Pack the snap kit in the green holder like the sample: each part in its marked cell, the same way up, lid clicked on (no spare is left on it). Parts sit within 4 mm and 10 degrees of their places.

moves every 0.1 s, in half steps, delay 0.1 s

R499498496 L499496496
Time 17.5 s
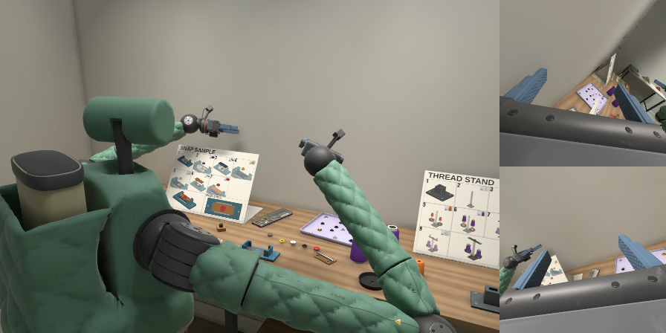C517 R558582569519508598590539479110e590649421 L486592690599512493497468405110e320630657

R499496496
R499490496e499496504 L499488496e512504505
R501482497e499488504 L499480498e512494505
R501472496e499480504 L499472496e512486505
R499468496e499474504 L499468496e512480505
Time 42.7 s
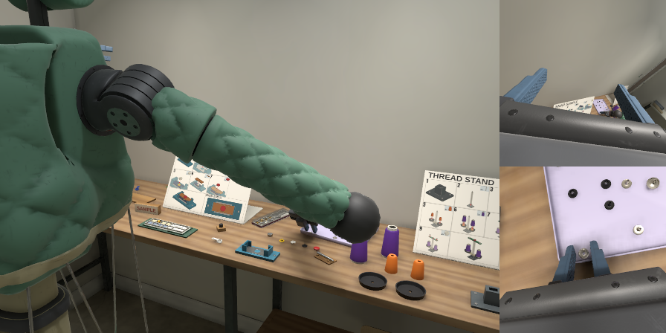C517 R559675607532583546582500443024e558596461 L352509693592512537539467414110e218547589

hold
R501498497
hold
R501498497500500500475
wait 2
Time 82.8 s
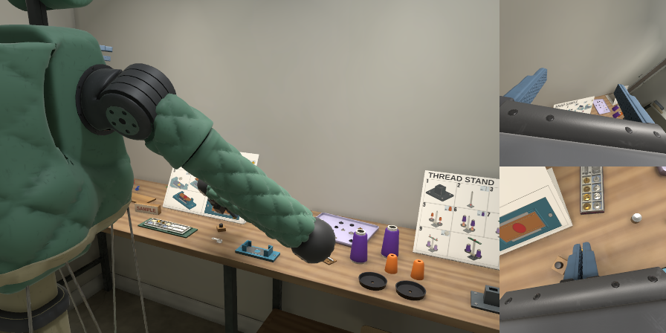C517 R482660611537577552582500442003e538621482 L352509693592512537539467414110e218547589

R389502517499466503500
R391504520501468502500
R391506520500470500500
R390506523500470500500
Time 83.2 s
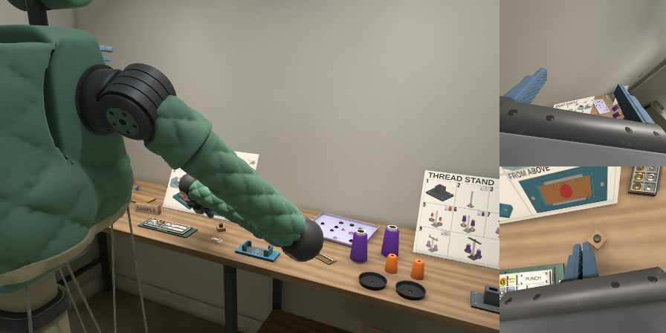C517 R458661615523577559593500464003e532625491 L352509693592512537539467414110e218547589

R391508527499472503500e452522561
R392510529499472503500e448522561
R396512529500474500500
R404514526500478500500
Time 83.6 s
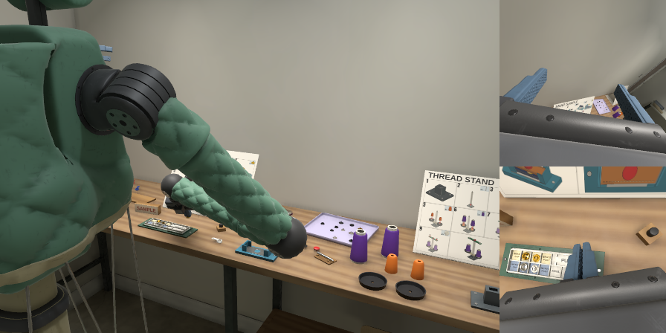C517 R434664621510578562599500484003e523629503 L352509693592512537539467414110e218547589

R415518522500482500500
R442524516501488502500
R470528508
R491528501
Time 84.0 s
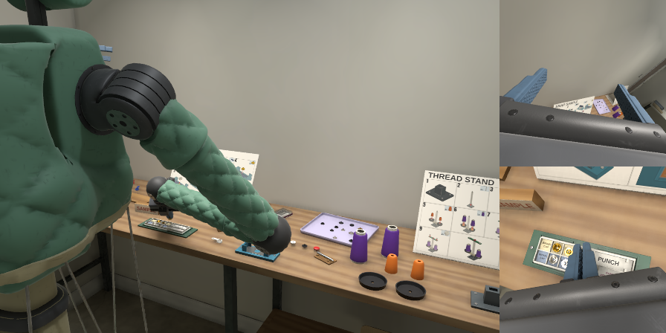C517 R416668627502578563600500497003e514632513 L352509693592512537539467414110e218547589

R498522497
hold
R501502497
hold
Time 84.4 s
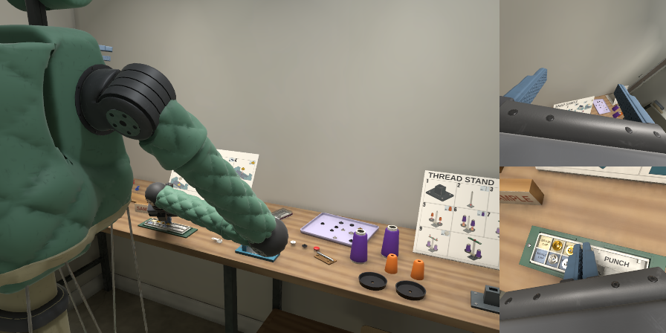C517 R415673627501578563600500498003e512633512 L352509693592512537539468414110e218547589

hold
R501498497500500500517
hold
hold
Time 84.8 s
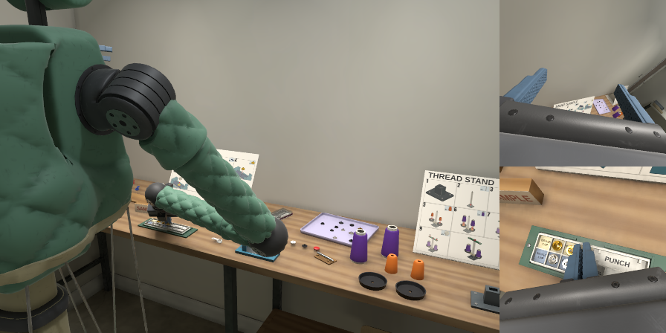C517 R415673627501578563600500498004e512633512 L352509693592512537539467414110e218547589

hold
R503494498
R508474498
R518454494500502500500
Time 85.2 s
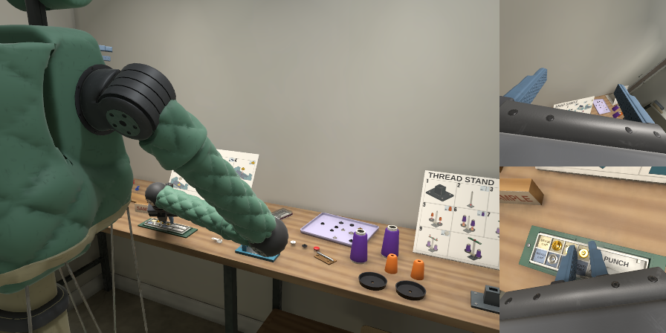C517 R415673627501578563600500498020e512633512 L352509693592512537539467414110e218547589

R551452488500506500500e529482490
R588462483500508500500e547478470
R606470479498512501500
R611476479498514501500
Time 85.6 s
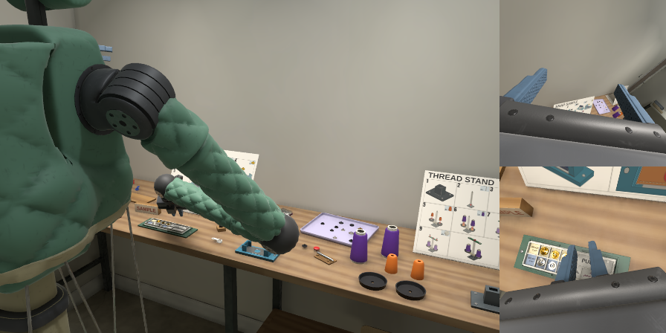C517 R428664625504578562600500493020e519630508 L352509693592512537539467414110e218547589

R609480480500514500500
R609484480499514498500
R609488480497514499500
R612490478498516501500e543470451
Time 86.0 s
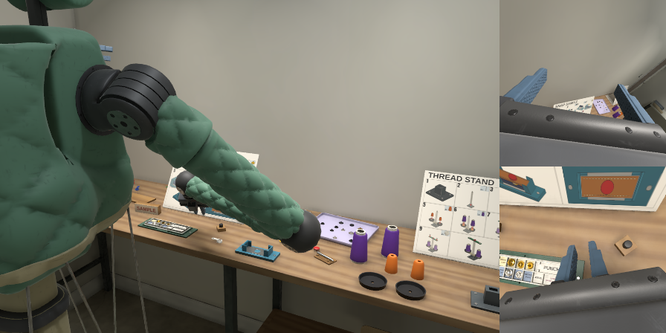C517 R452660621511579561598500483020e533622498 L352509693592512537539468414110e218547589

R612492478500518500500
R612492478500518500500
R612494478498518501500
R612496478497518499500
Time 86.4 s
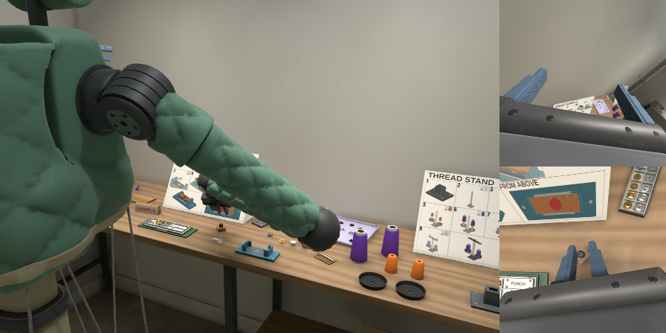C517 R476659617518579558595501470020e543615486 L352509693592512537539468414110e218547589

R612498478497518499500
R611496479498518501500
R611498479500518500500
R614498477500518500500
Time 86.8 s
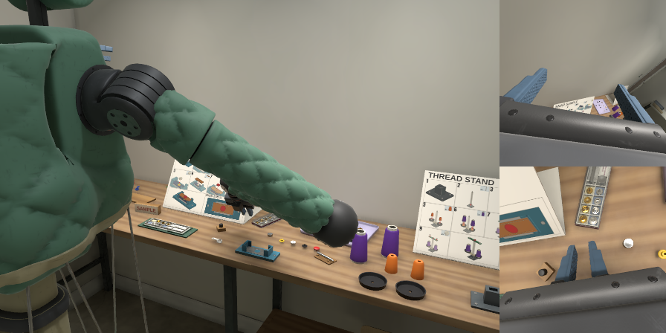C517 R500659612525580554591500458020e551607476 L352509693592512537539467414110e218547589

R611500476498518501500e521472464
R614500477498518501500e517474467
R610502477498516501500
R612504478500518500500
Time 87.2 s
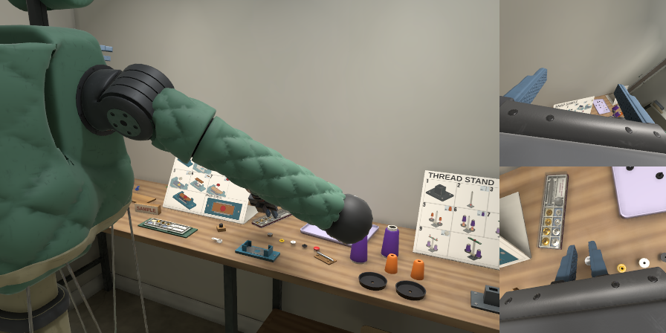C517 R523659608531581550584500446020e556599466 L352509693592512537539467414110e218547589

R612506478500518500500
R612506478498516501500
R612508478498514501500
R610512477498514501500
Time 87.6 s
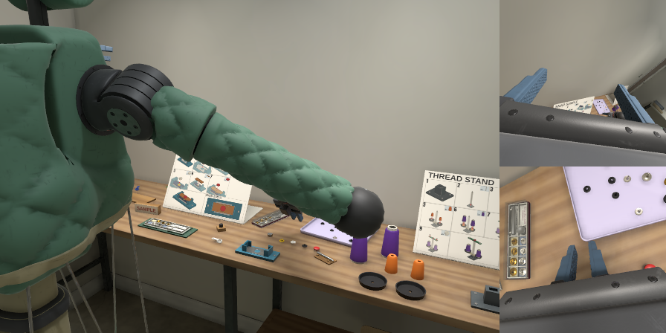C517 R548661604536582545577500437020e560592460 L352509693592512537539467414110e218547589

R610516477500514500500
R608516478500514500500
R597518480500510500500
R579518484500508500500
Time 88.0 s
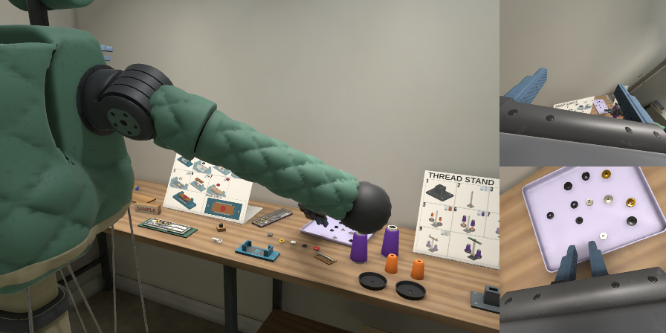C517 R570665600540582540571500429020e562588456 L352509693592512537539468414110e218547589

R553522487
R528524493
R511516496
hold
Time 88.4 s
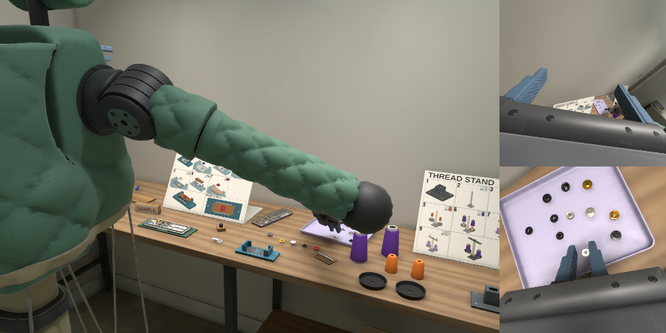C517 R581670598541582539569500427020e562587455 L353509693592512537539468414110e218547589

hold
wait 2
R501510497
R500520500
R500522500
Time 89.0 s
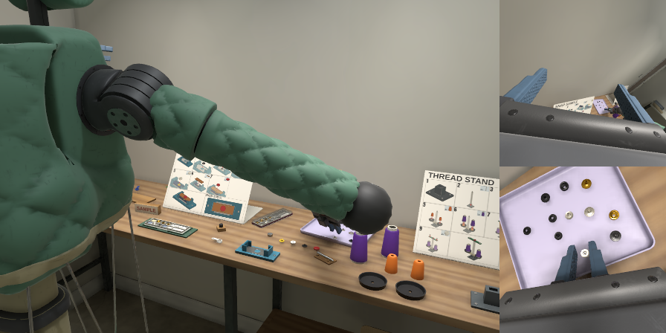C517 R581671598541582539569500427020e562588455 L353509693592512537539468414110e218547589

R499514498500502500500
R501508497
hold
hold
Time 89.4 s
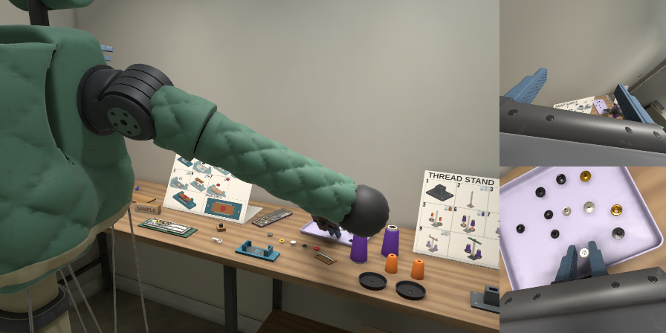C517 R581675598542582539568500427020e561590456 L353509693592512537539467414110e218547589

hold
R501496497500500500480
hold
R499498498
hold
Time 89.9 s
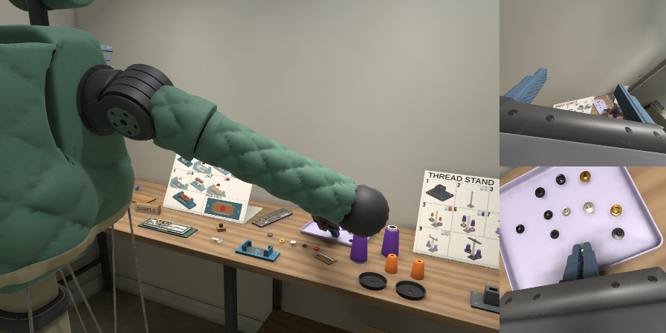C517 R581675598542582539568500427003e561590456 L353509693592512537539468414110e218547589

R501492497
R501482497
R501474497
R499470498500498500500
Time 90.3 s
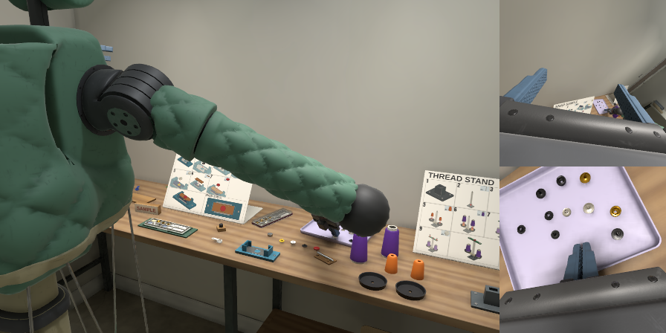C517 R581674598542582539568500427003e561589456 L353509693592512537539467414110e218547589

R499474498
hold
hold
R502498499
